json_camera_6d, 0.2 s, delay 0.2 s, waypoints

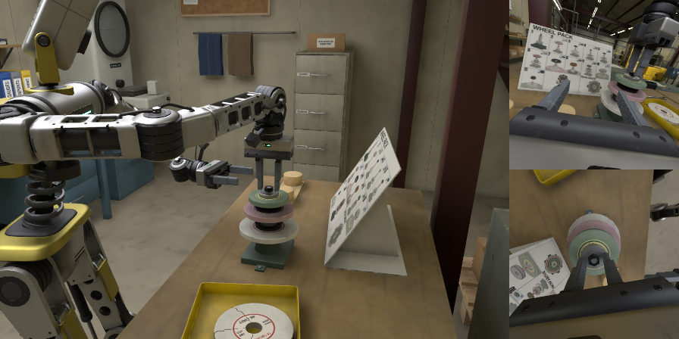R 35 37 987, 0 95 32, -97 -8 23, 31. L -36 19 1154, 91 8 -41, -42 29 -86, 86. Base. Camera 544, -1 -95 -32
{"right": {"position": [0.035, 0.037, 0.987], "rotation": [-0.244, 0.315, -0.917, -0.970, -0.077, 0.232], "gripper": 0.031}, "left": {"position": [-0.036, 0.019, 1.154], "rotation": [-0.046, -0.953, -0.299, -0.415, 0.291, -0.862], "gripper": 0.086}, "base": [0.000, 0.000, 0.000]}

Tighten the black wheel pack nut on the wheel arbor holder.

{"right": {"position": [0.035, 0.037, 0.987], "rotation": [0.641, 0.243, -0.728, -0.767, 0.208, -0.607], "gripper": 0.031}, "left": {"position": [-0.036, 0.018, 1.154], "rotation": [-0.052, -0.953, -0.298, -0.410, 0.293, -0.864], "gripper": 0.086}, "base": [0.000, 0.000, 0.000]}
